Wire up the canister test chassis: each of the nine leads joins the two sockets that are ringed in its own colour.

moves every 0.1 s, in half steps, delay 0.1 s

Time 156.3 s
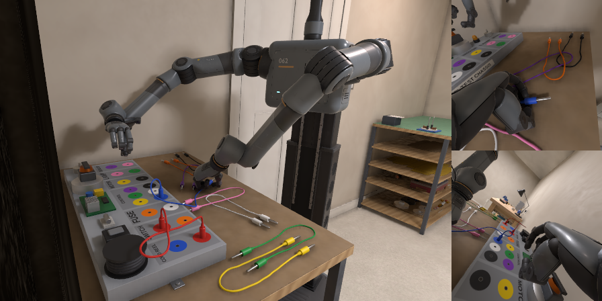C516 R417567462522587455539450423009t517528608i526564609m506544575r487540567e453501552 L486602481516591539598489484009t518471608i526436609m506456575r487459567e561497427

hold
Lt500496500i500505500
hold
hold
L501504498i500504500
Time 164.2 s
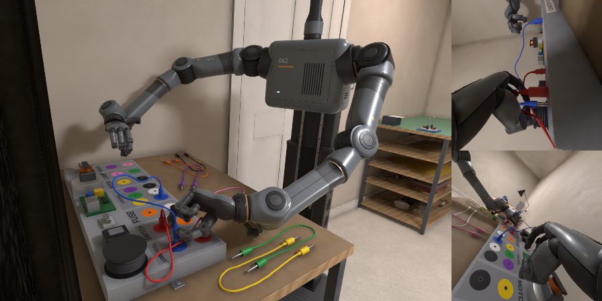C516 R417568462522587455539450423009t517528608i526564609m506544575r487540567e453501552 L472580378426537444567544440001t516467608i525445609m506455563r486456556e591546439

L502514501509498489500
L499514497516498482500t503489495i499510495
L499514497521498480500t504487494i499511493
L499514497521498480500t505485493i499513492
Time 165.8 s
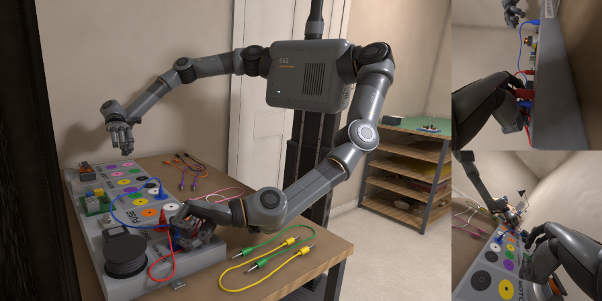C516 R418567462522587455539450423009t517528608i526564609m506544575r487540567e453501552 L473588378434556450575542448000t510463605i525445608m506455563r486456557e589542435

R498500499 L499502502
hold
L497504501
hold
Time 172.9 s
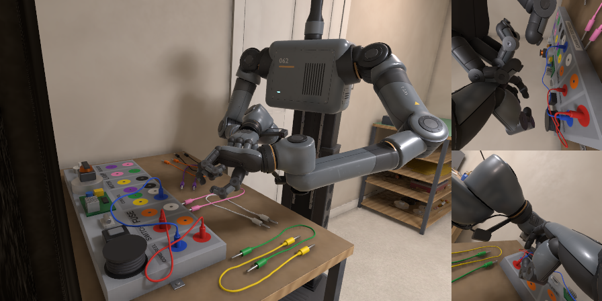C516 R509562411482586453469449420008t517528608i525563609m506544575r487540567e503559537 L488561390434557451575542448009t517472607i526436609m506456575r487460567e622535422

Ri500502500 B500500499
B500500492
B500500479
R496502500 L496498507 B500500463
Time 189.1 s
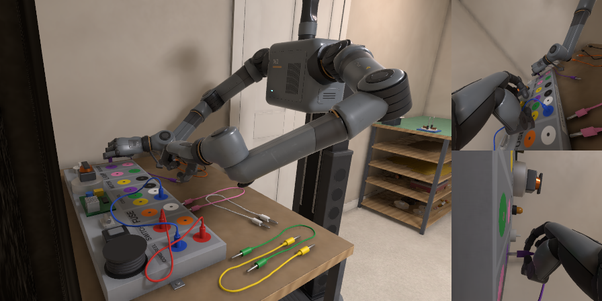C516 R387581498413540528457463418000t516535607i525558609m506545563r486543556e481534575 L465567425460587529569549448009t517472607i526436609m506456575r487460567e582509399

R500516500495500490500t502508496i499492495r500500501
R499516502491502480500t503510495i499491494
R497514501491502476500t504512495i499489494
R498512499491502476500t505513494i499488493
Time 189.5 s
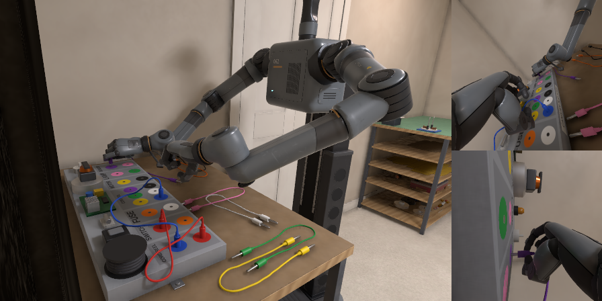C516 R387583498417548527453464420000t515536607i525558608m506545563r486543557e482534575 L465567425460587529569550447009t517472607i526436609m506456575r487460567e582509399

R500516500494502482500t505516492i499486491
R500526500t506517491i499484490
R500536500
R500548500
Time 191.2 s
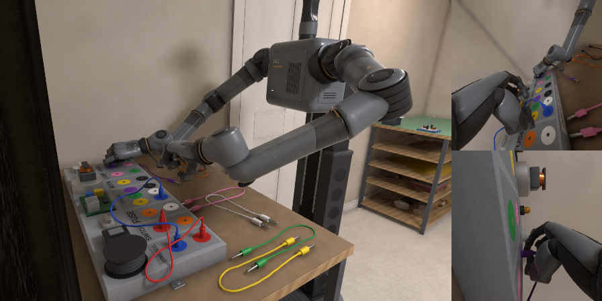C516 R388588498422557526449465422000t511538605i525557609m506545563r486543557e482535574 L465567425460587529569550447009t517472607i526436609m506456575r487460567e582509399

R499496497
R499496497
R499496497
hold
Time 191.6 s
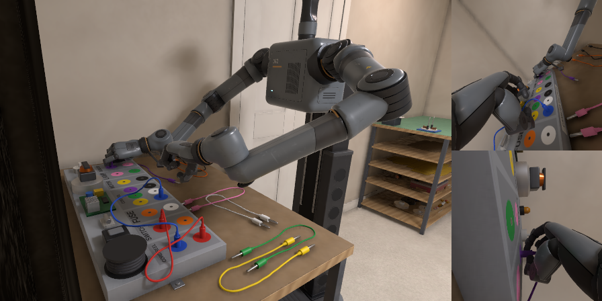C516 R388588498422557526449466421000t512537605i525557609m506545563r486543557e482535574 L465567425460587529569549448009t517472607i526436609m506456575r487460567e582509399

hold
Rt508514494i499485491m500500501 L513500471500498500500
Rt507505498i500494495m500499505r500498504 L527502441500496500500
R498496499t504495501i500503499m500500506r500497507 L536502423502496501500
R501494498t504492502i501507500m500498508r500499507 L537502422502496501500
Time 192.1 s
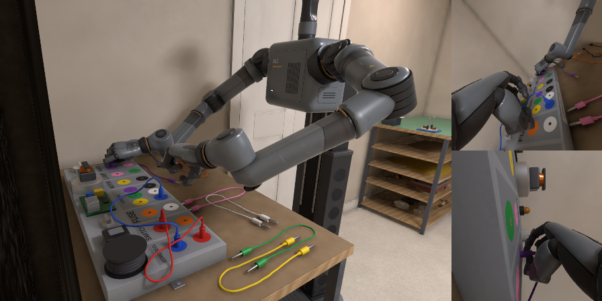C516 R388588498422557526449466421000t512536606i525557609m506544566r487542559e482535574 L469567417459587528570550449009t517472607i526436609m506456575r487460567e584508398

R512484496t505492502i501508501m500500508r500500506 L534502425
R526470492t504493501m500500506r500500504 L529500438500498500500
R536458491493500496500t501498500i500502500 L518500464
R540452492486500489500i500499500
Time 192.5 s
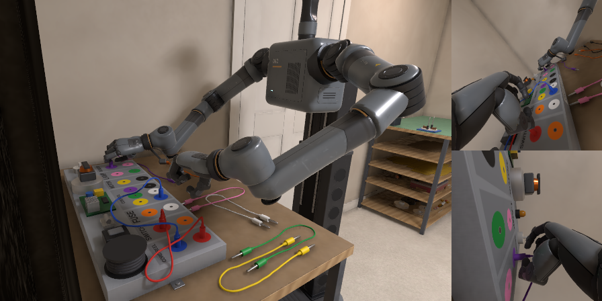C516 R391583496422557526449466421011t518527608i526565609m506544575r487541566e482535576 L475568402458586528571550451009t517472607i526436609m506456575r487460567e588507398

R541456495478500482500
R538460495474500477500e499488539 L499500502
R542466497475500473500
R542470497478498475500m500500499
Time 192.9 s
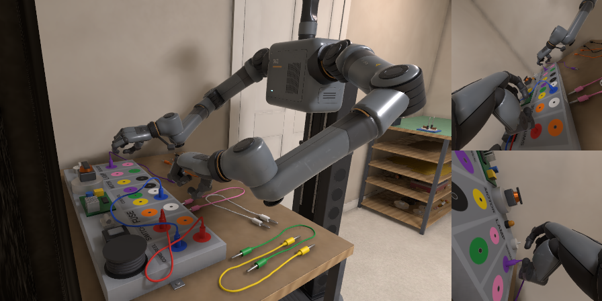C516 R400574494431571515444460428010t517528607i525564609m506544575r487540567e483533585 L475568402458586528571550451009t517472607i526436609m506456575r487460567e588507398

R529484499486498484500
hold
hold
hold
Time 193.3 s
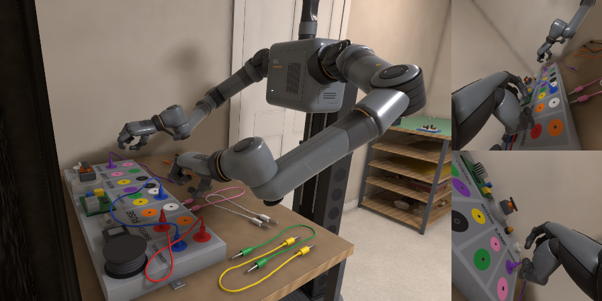C516 R406572494438578508440460430009t517528607i525564609m506544575r487540567e484532590 L475567402458586528571550451009t517472607i526436609m506456575r487460567e588507398

hold
hold
R500498500e515522495
Re532544489
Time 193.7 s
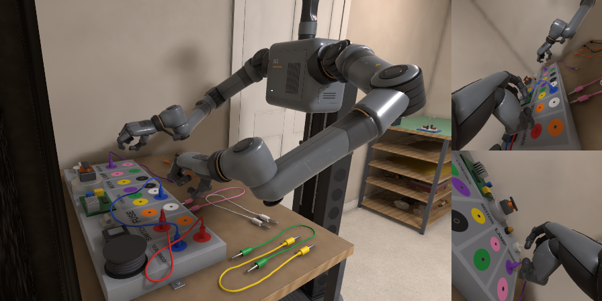C516 R405572494438578508440460430009t517528607i525564609m506544575r487540567e484532590 L475568402459587528571550451009t517472607i526436609m506456575r487460567e588507398

Re543552484
R499498502e543550480
Re545548476
R499500502e533534480
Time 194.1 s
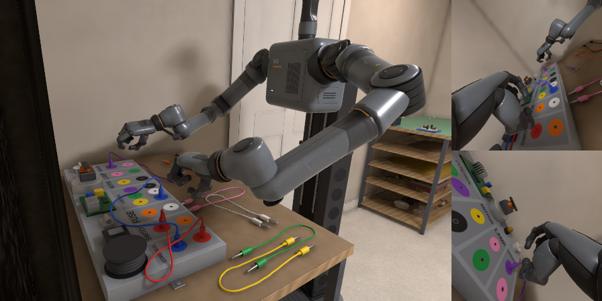C516 R405572494439579508440460430009t517528607i525564609m506544575r487540567e491542586 L475568402459587528571550451009t517472607i526436609m506456575r487460567e588507398

hold
hold
hold
R523498500488500488500
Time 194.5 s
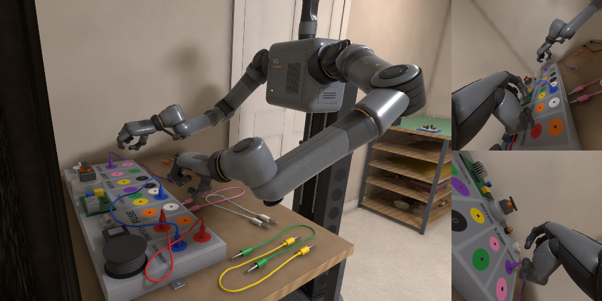C516 R405572494439579508440460430009t517528607i525564609m506544575r487540567e495546584 L475568402459587528571550451009t517472607i526436609m506456575r487460567e588507398

R547494501480500476500
R556492501478500470500
R557492500479500469500
R554496500479500469500
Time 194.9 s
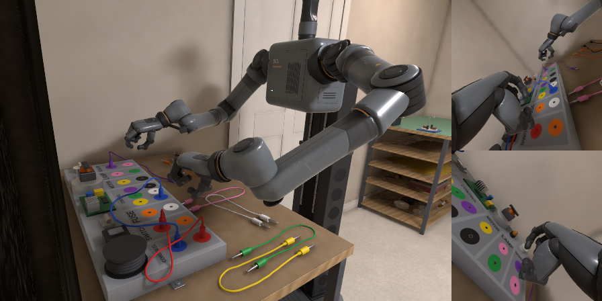C516 R415571493453588496434462436009t517528607i525564609m506544575r487540567e498547588 L475568402458586528571550451009t517472607i526436609m506456575r487460567e588507398

R554500500482498468500
R553504498484498464500
R553510498487498464500
R550518498489498465500
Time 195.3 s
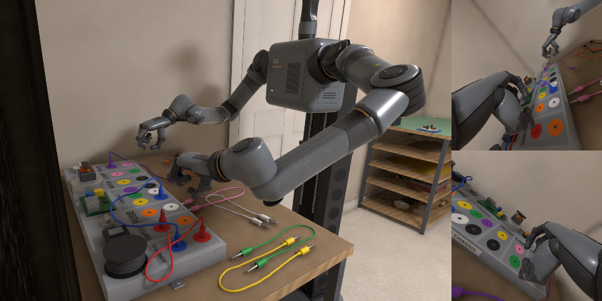C516 R427572492476596483426470440009t517528607i525564609m506544575r487540567e502548592 L475568402459587528571550451009t517472607i526436609m506456575r487460567e588507398

R547526501490500463500e505498515
R540532499490500463500
R535540500493498463500
R528546501495498462500
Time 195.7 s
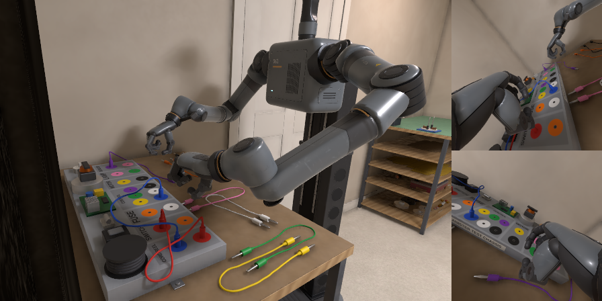C516 R438578492501597475420486441009t517528607i525564609m506544575r487540567e503548594 L475568402458587528571550451009t517472607i526436609m506456575r487460567e588507398

R523550500497498463500
R520550498499498464500
R516548501500500469500
R511534502502500482500
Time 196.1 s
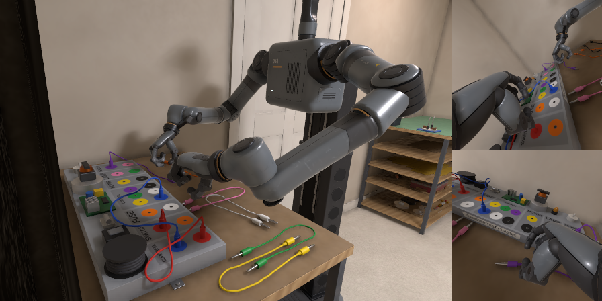C516 R444589492528592473420507440009t517528607i525564609m506544575r487540567e502548594 L475568402458587528571550451009t517472607i526436609m506456575r487460567e588507398

R508520502501500494500
hold
hold
hold
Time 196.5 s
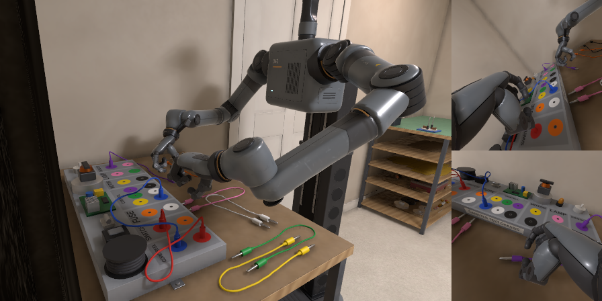C516 R445592492533591474420511441009t517528607i525564609m506544575r487540567e502548593 L475568402459587528571550451009t517472607i526436609m506456575r487460567e588507398

hold
R505516496
R510530492500498500500
R511534490
R507528493
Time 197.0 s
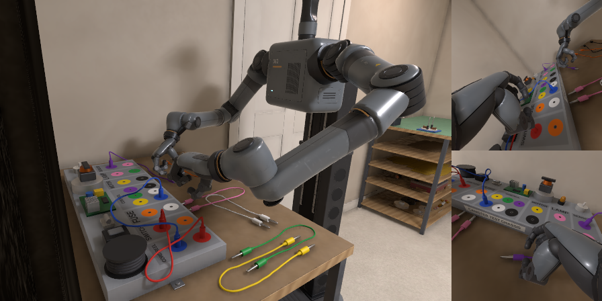C516 R446596491533591474421511440009t517528607i525564609m506544575r487540567e503549592 L475568402459587528571550451009t517472607i526436609m506456575r487460567e588507398

R505526496
R503522499
R502518501
R500516500
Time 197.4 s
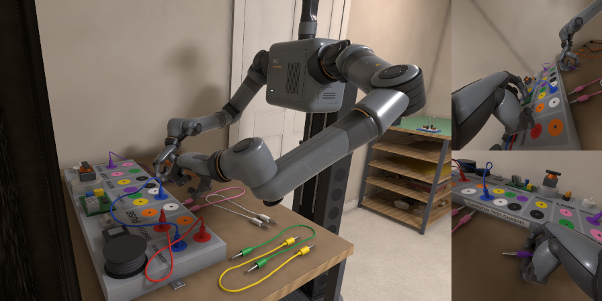C516 R447601490533591474421511440009t517528607i525564609m506544575r487540567e504550590 L475568402459587528571550451009t517472607i526436609m506456575r487460567e588507398

hold
hold
Ri500502501
hold
Rt500502501i500498501
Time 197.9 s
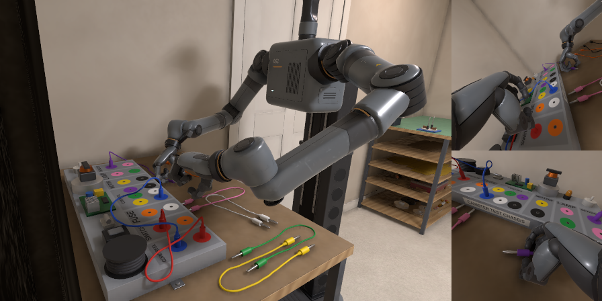C516 R447603490532591474421511440009t517528607i525563608m506544575r487540567e505551590 L475568402458586528571550451009t517472607i526436609m506456575r487460567e588507398

Rt500505501i500496501
hold
Ri500495500
Ri499495500
Rt500500499i500497499
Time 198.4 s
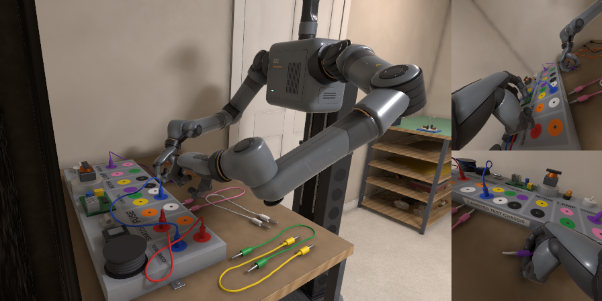C516 R447602490532591474421511440004t518532608i525560609m506544575r487540567e504551590 L475568402458586528571550451009t517472607i526436609m506456575r487460567e588507398

Rt500508496i499491495m500500498r500500498
Rt502515493i499485491m500500497r500500497
Rt502518492i499484490m500500497
Rm500500497r500500497
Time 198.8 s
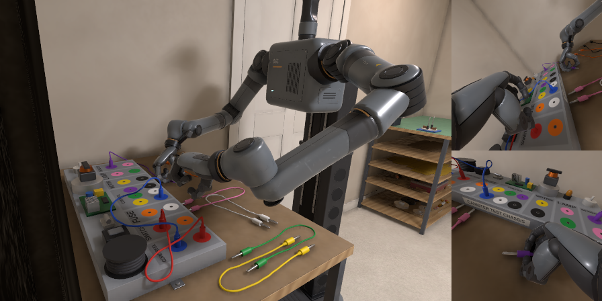C516 R447603490532591474421511440001t518533606i525556608m506544573r487541565e504551590 L475568402458586528571550451009t517472607i526436609m506456575r487460567e588507398

Rm500500497r500500497
Ri499485491m500500497
Rm500500497r500500497
R499496502
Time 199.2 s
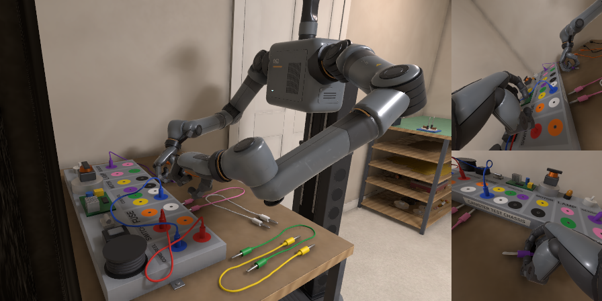C516 R448603490532591474421511440000t517533606i525556608m506544569r487541562e504551590 L476567402458586528571550451009t517472607i526436609m506456575r487460567e588507398

R499486502t503517492m500500497r500500497
R499470502t504516493i499486492m500500497
R499460502500498500500t503512495i499489494m500500497r500501497
R502464501t503508497i499492496m500500497
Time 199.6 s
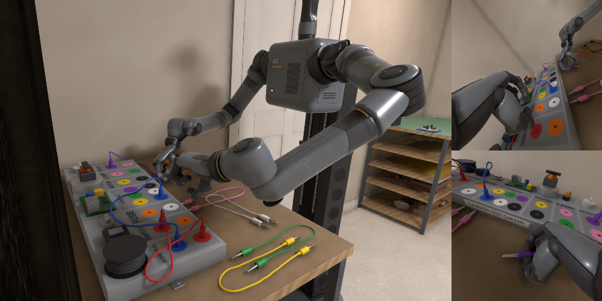C516 R447600490533591474421511440000t515534607i525555608m506544566r487541559e504550591 L475568402459587528571550451009t517472607i526436609m506456575r487460567e588507398

R500472500m500501498
R500486500r500501499
hold
hold
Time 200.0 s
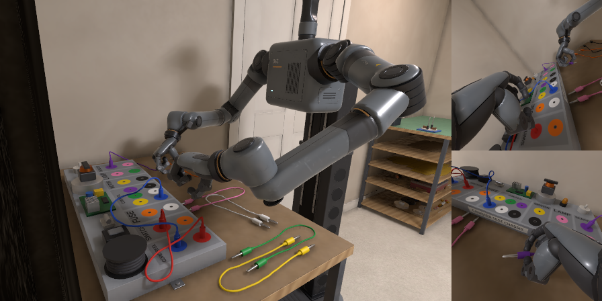C516 R447594490533591474421511439001t515533607i525556609m506545563r487542557e503549591 L475568402458587528571550451009t517472607i526436609m506456575r487460567e588507398

hold
R495478492500498512500
R492458483499496525500
R490452478498494534500
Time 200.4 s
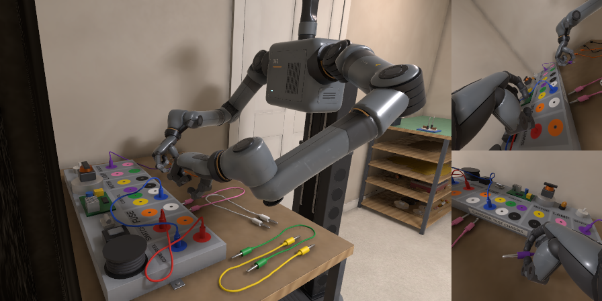C516 R446591489528593475421507439001t515533607i525556609m506545563r486542556e503549592 L475568402459587528571550451009t517472607i526436609m506456575r487460567e588507398

R492454479499492537500
R492454479499492537500
R489456479499494537500
R489458477500494535500
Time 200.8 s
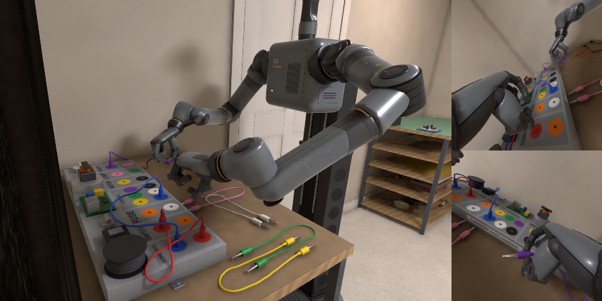C516 R444581484504597475426486434001t515533607i525556609m506545563r486542556e503549591 L475568402459587528571550451009t517472607i526436609m506456575r487460567e588507398

R490458475501492536500
R489458472501492536500
R487462471501492536500
R484466469503494537500
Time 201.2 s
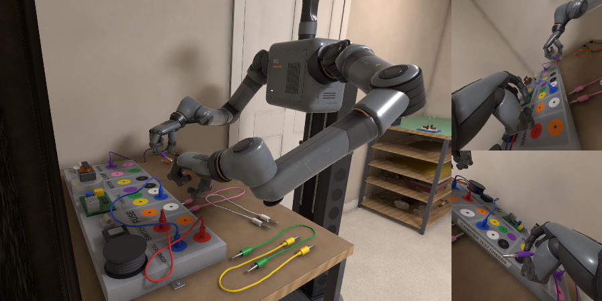C516 R440572479479595476436468430001t515533608i525556609m506545563r486542556e503550588 L475568402459587528571550451009t517472607i526436609m506456575r487460567e588507398

R482468468503494537500
R484472464504492535500
R483474463503492537500
R482480461504494535500e492500471
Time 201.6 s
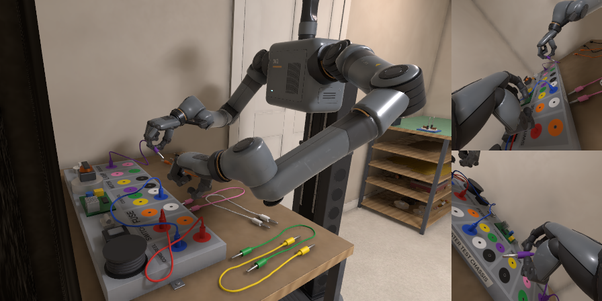C516 R435565471456587477451455426001t515533608i525556609m506545563r486542556e501550583 L475568402459587528571550451009t517472607i526436609m506456575r487460567e588507398

R480486460506494536500t503510496
R479488459506492536500t503509496
R480494457507492535500t503510496
R480498457507492535500t503509496
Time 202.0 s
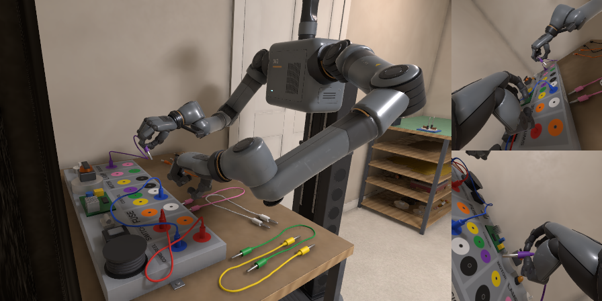C516 R430561462435573478468448421001t516533608i525556609m506545563r486542556e499550576 L475568402459587528571550451009t517472607i526436609m506456575r487460567e588507398

R480502460509492536500t503510496
R479508461509492536500
R481516462509494536500
R484524464509494536500i499491495e508502460
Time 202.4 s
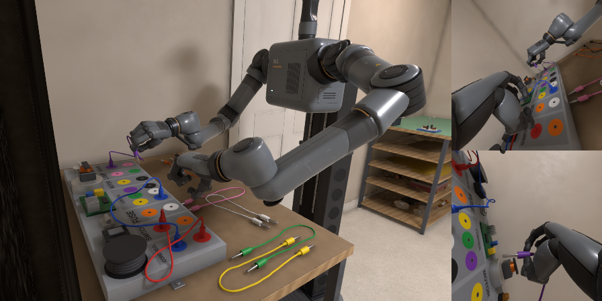C516 R425562454420556479486448416001t516533608i525556609m506545563r486542556e500551567 L475568402459587528571550451009t517472607i526436609m506456575r487460567e588507398

R487532468510492534500t503509496i500492496e493492470
R490540475509492527500t503510495i499491495
R493542481507494519500t503512494i499489494
R496528491503496511500t503514494i499488493
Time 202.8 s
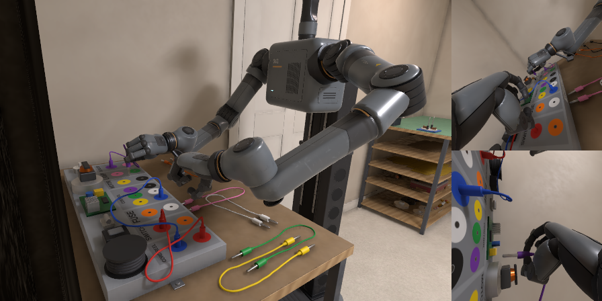C516 R422569447410538478501453412001t516533608i525556609m506545563r486542556e499550560 L475568401458587528571550451009t517472607i526436609m506456575r487460567e588507398

R499512497t504515493i499486492
R500502500500500500500t505517491i499485490
Rt504513494i499488493r500501500
Rt503509497i499492496
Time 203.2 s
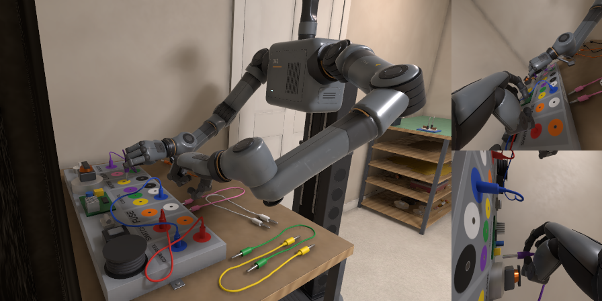C516 R421571446409536477504453412000t515534607i525555609m506545563r486542556e496547559 L475568402459587528571550451009t517472607i526436609m506456575r487460567e588507398

hold
R500500500t503509496
hold
R502502501
R503514502
